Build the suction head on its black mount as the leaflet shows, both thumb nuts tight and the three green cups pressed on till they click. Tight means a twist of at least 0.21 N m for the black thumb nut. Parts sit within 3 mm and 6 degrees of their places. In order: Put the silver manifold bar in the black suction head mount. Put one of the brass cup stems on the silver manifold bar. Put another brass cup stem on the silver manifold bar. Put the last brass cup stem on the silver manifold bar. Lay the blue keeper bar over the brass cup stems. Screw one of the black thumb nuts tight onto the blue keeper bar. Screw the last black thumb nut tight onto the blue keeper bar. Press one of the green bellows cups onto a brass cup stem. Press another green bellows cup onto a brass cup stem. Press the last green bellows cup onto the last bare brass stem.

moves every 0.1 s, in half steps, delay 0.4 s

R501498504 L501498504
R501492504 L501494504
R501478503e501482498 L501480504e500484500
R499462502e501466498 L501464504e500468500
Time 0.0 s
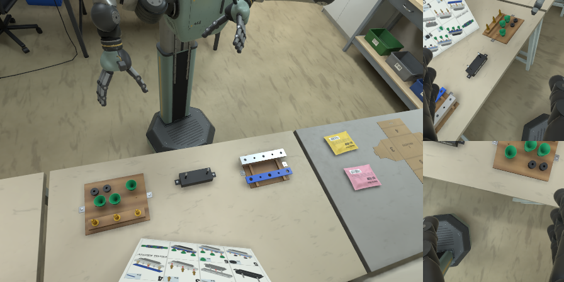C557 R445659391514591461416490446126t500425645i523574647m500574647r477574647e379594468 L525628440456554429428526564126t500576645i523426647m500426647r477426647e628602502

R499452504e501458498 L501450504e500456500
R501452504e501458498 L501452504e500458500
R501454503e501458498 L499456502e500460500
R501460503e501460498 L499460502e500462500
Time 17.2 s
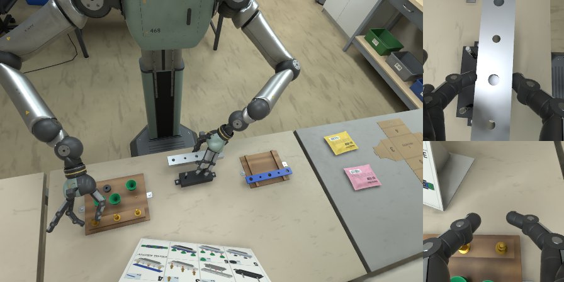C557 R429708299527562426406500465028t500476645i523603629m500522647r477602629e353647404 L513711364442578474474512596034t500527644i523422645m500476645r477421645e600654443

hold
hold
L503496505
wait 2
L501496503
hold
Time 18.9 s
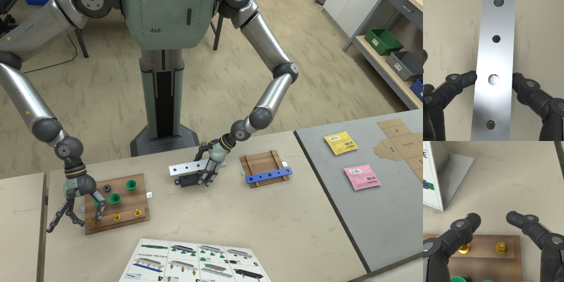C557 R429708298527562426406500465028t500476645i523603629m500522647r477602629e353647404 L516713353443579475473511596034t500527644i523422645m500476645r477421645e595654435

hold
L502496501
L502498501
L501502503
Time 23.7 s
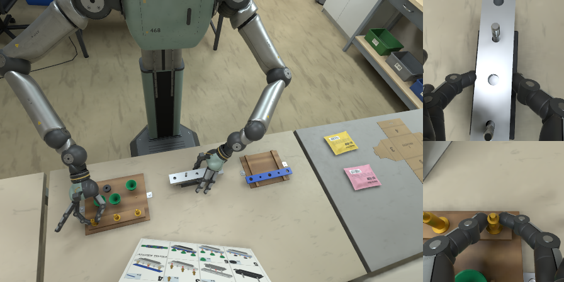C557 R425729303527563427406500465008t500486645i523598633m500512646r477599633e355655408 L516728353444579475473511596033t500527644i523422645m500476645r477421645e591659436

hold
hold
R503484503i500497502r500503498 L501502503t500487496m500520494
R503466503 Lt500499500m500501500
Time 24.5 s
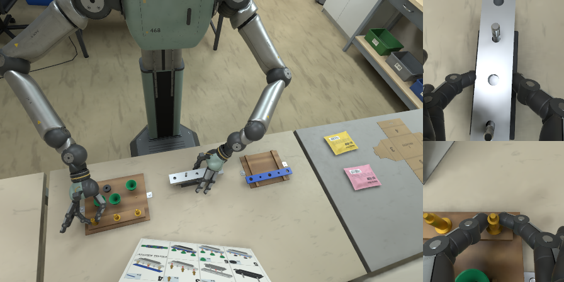C557 R425726303527563427406500465008t500486644i523588641m500512646r477585642e354653408 L516728353444579475473511596035t500528644i523422645m500475646r477421645e591659436

R568458544500494500500 L501482503t500504500m500497500
R584484554500492500500 L503464503
R589496557500490500500 L516442503e520470496
R591496556500490500500e529534486 L532428504i500490495m500498500r500490495
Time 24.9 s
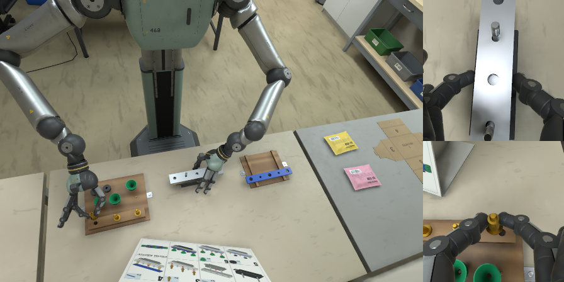C557 R430711307528563427407500464008t500486644i523587641m500512646r477586642e351646407 L516729353444579475473511596038t500529644i523422645m500473646r477421645e591659436

R590496555500492500500e536540486 L563448507503500499500i500486492m500498500r500486492
R589496557500492500500e544560501 L589476511t500501501i500486492m500498501r500483489
R589498557500490500500e552576516 L601490511503500499500i500487491r500487490
R589498557500490500500e555568511 L603496511505500497500i500489492r500491493
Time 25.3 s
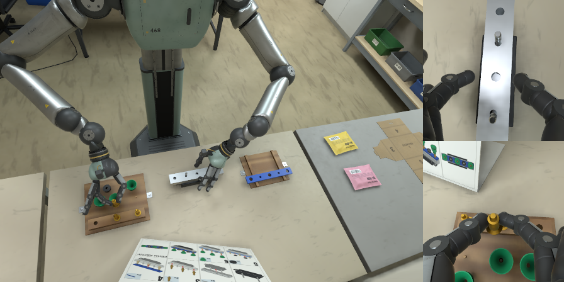C557 R449709318532563429409500458008t500486644i523587641m500512646r477586642e355652405 L519718353444579475473512596044t500532644i523420644m500470646r477419644e596654436

R590496555500492500500e554552496 L601498511i500491493r500493494
R586498554500492500500 L599498510503500497500
R588498555499492497500 L604498510503500497500
R586498554499492497500e557532486 L599498510503500497500
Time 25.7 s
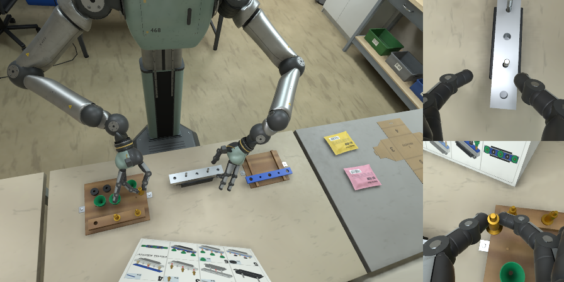C557 R469708330537563432412500452008t500486644i523587641m500512646r477586642e365666406 L540715355446581477473509596048t500533645i523403634m500468647r477402633e603647442

R587496557500492500500e562524477 L601496511503500497500
R587496557500492500500e565518472 L599498510505500497500
R587498557500490500500e568514469 L599502510e502468480
R587500557500490500500e572510466 L598508510503500497500e500468475
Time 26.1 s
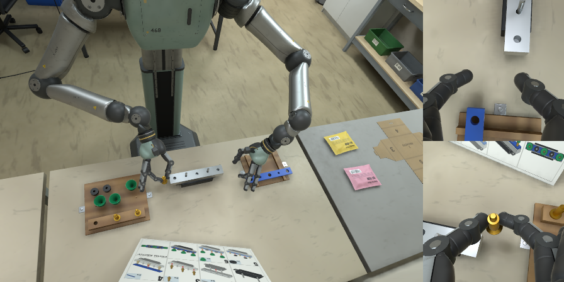C557 R489708341542563434415500447008t500486644i523587641m500512646r477586642e377674404 L563715356447582478473508596048t500533645i523398630m500468647r477398629e607642445

R586500554500492500500e576504465 L593518510e492476466
R584504554500492500500e579502468 L581528511e483482455
R582514553501492498500 L560526508501500496500e480490456
R576524551501494498500 L539516504501500496500e480496462
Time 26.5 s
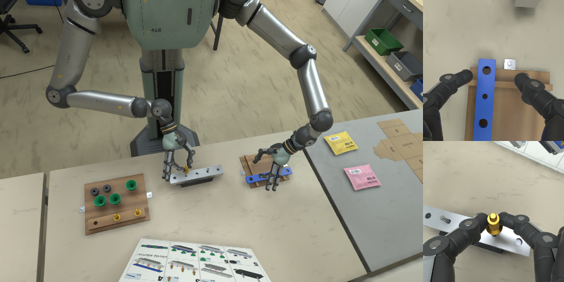C557 R508707353546563437419500441008t500486644i523587641m500512646r477586642e392677397 L585716358448583481473506596048t500533645i523398630m500468647r477398629e608636442

R554522540500496500500 L516506503
R531516527500496500500 L501500503
R513506512
R502502507
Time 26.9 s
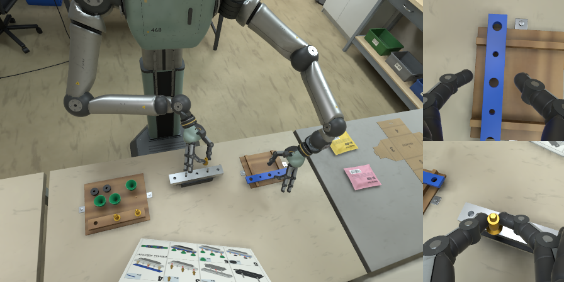C557 R527711364549563440423500437008t500486644i523587641m500512646r477586642e409676390 L600722359449584481473505596048t500533645i523398630m500468647r477398629e605633435

hold
hold
hold
hold
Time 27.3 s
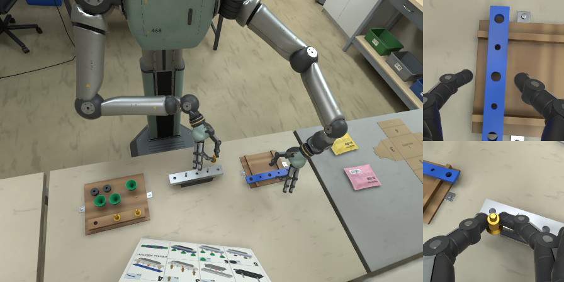C557 R532713367550563441424500435008t500486644i523587641m500512646r477586642e414677390 L600722359449584482474505596048t500533645i523398630m500468647r477398629e605633435

hold
R495498503 L492496504
R493500502 L491498503
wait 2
R511500491497500501500
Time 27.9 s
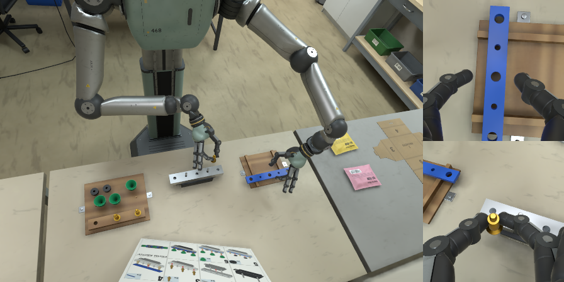C557 R532713367550563441424500435008t500486644i523587641m500512646r477586642e413677390 L600722359450584482474505596048t500533645i523398630m500468647r477398629e605633435

R525502481497500503500
R531504474499500504500
R529508475499500504500
R517512485
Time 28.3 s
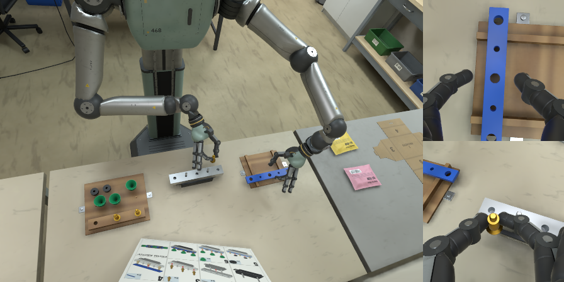C557 R531714367550563441424500435008t500486644i523587641m500512646r477587642e414677390 L599722359450584482473505596048t500533645i523398630m500468647r477398629e605634435

R504512493
R497508501 L495496503
Re504496495
hold
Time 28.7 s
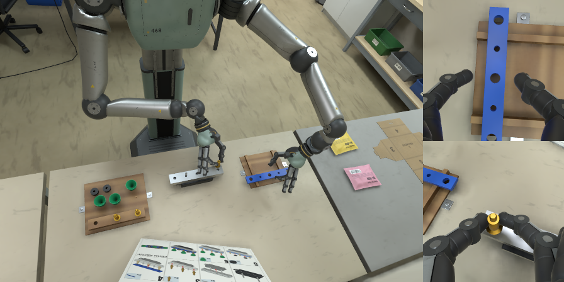C557 R538715361548564440424497435008t500486644i523587641m500512646r477587642e420680393 L600722359450584482474505596048t500533645i523398630m500468647r477398629e605634435

hold
hold
R497502501
R497508501
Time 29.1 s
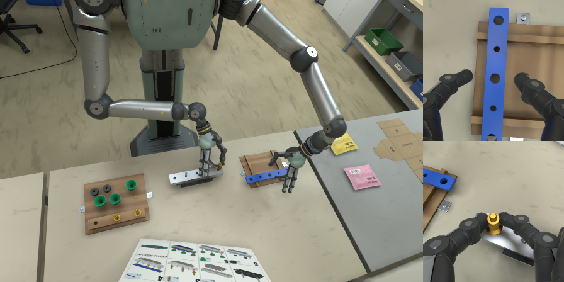C557 R538717361548564440424496435008t500486644i523587641m500512646r477587642e420679392 L599722359450584482473505596048t500533645i523398630m500468647r477398629e605634435

R497510503
R497510503
R497510501
R497510501
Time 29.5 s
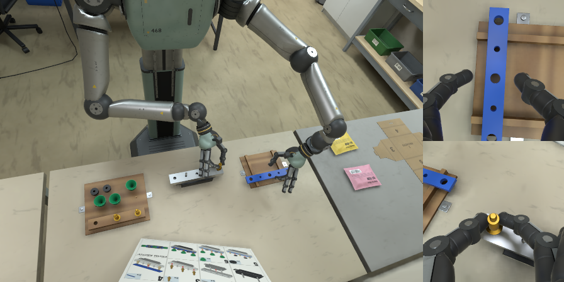C557 R538718361548564440424496435008t500486644i523587641m500512646r477587641e420679392 L599722359450584482474505596048t500533645i523398630m500468647r477398629e605634435

R497508501
R497508501
R497508503
R497498501
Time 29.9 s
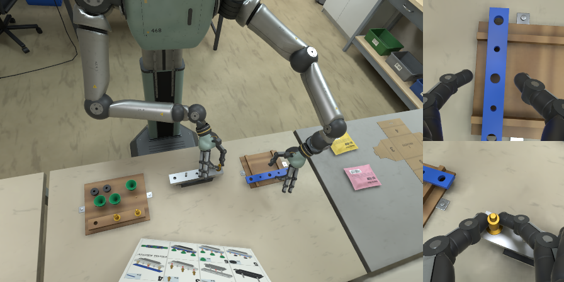C557 R538721361548564440424497435008t500486644i523587641m500512646r477587641e420680393 L599722359450584482473505596048t500533645i523398630m500468647r477398629e605634435

hold
R497498501
hold
hold
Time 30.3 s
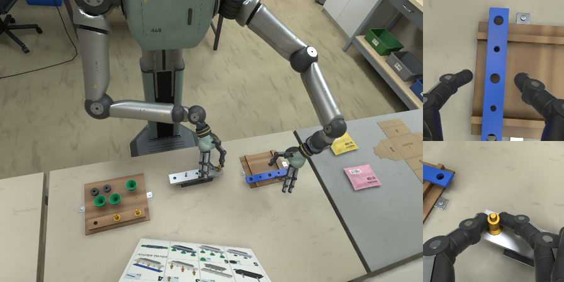C557 R538722361548563440424497435008t500487644i523587641m500512646r477587641e420680393 L599722359450584482474505596048t500533645i523398630m500468647r477398629e605634435

hold
Rt500514494m500478490
Rt500507498m500489496r500501499
Rt500499500m500499500r500501500
Rm500501500
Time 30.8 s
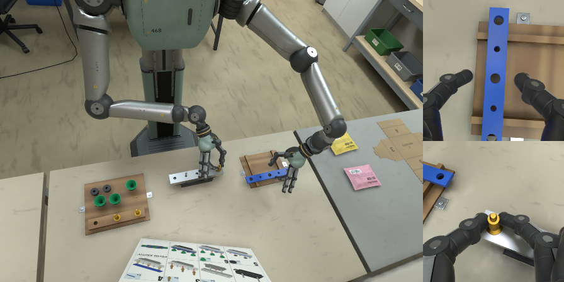C557 R538722361548564440424497435008t500486644i523587641m500512646r477587641e420680393 L599722359450584482473505596048t500533645i523398630m500468647r477398629e605634435

Rr500501499
R497500501t500500499m500501499
Rt500499500r500499501
Rt500496500m500504500r500498502
Rt500495500m500504500r500498501
Rt500497500i500501499m500503500r500502499
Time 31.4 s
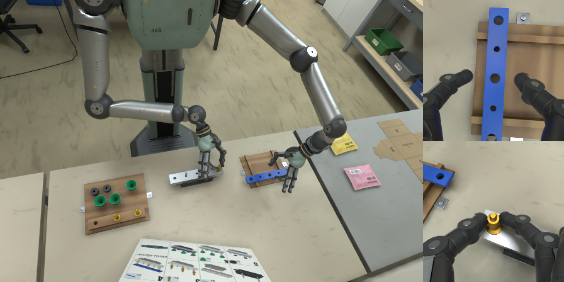C557 R538722361548564440424497435012t500485645i523587641m500514646r477586641e420680393 L599722359450584482474505596048t500533645i523398630m500468647r477398629e605634435

Rt500499500i500508494m500501500r500510493
R497494501t500497500i500509494m500503500r500514490
R497490501t500495500i500511492m500504500r500512491
R497480501i500509493r500508493
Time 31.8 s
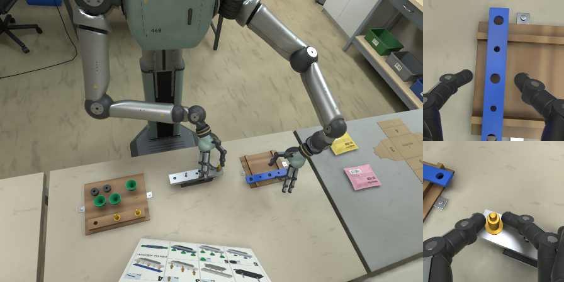C557 R538722361548564440424497435019t500481645i523587641m500518646r477585642e420680393 L599722359450584482474505596048t500533645i523398630m500468647r477398629e605634435

R497466501i500507494r500505495
R482456492500502500500r500504497
R456452480500504500500
R429464465500506500500e440500504
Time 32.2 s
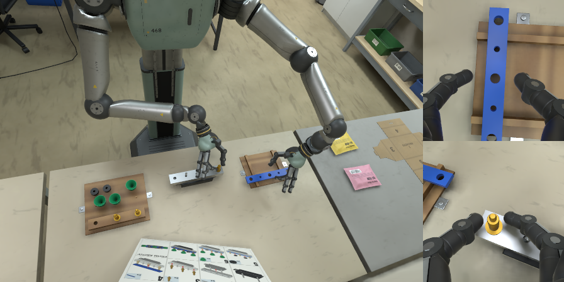C557 R538720361548564440424497435026t500477645i523598634m500521646r477599633e420680393 L599722359450584482474505596048t500533645i523398630m500468647r477398629e605634435

R408480452500508500500
R401494448500508500500
R399498447501508498500e418506533
R402498450501508498500
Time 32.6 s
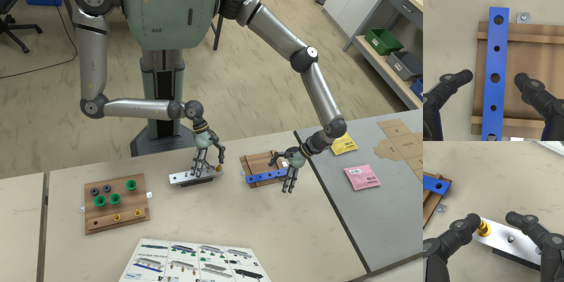C557 R530711356546564439422497437028t500476645i523602630m500522646r477603629e412679393 L600722359449584482473505596048t500533645i523398630m500468647r477398629e605634435

R401498448500508500500
R401500448500508500500e437496533
R402498446501508498500e440488525
R403496449501508498500e445484522
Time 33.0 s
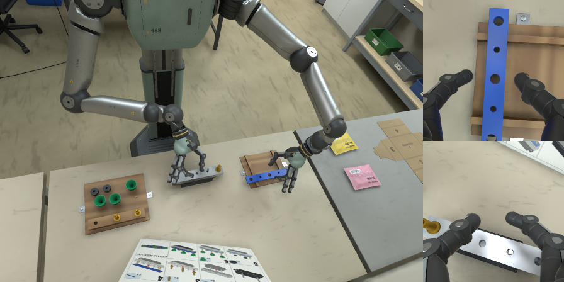C557 R508710345543564436418497442028t500476645i523602630m500522646r477603629e395680400 L599722359450584482474505596048t500533645i523398630m500468647r477398629e605634435

R399498447500508500500e446480519
R403498449500508500500e450474512
R401498448500508500500e451470508
R403500449501508498500e455468505
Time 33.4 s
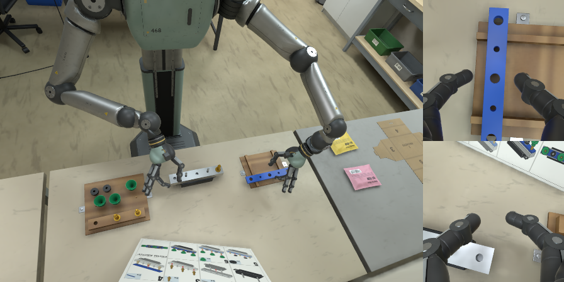C557 R487710333540564434415498447028t500476645i523602630m500522646r477602629e381678407 L599722359450584482474505596048t500533645i523398630m500468647r477398629e605634435

R401502448501508498500e457468503
R404508447500508500500e463468503
R407518450500508500500e469472505
R425524460
